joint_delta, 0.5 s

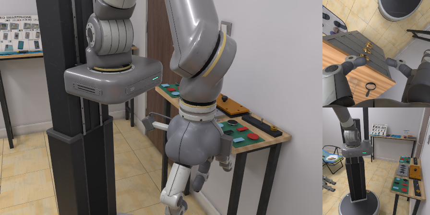R joints 24 29 -11 110 -5 48 -143, 485 -277 1047, 0 0 -100, -1 100 0, 48, tips 0 -37 158, 30 125 157, 0 35 160, -30 125 157. Torso joints 885. Base. Camera 662 -683 1427, -47 78 -40, 85 53 3

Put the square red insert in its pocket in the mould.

R500500500500500499501501t500500500i500500500m500501500r500500500 B509501684
